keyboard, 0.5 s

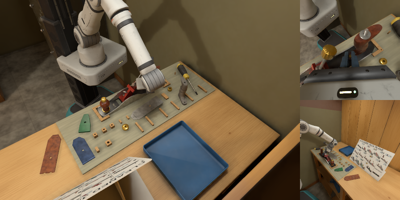R -7 653 667, -10 74 66, 99 0 15, 8. Camera 1510, 1 75 66, 100 -1 0

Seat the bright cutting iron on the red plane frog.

> d2 r15 s14 z6
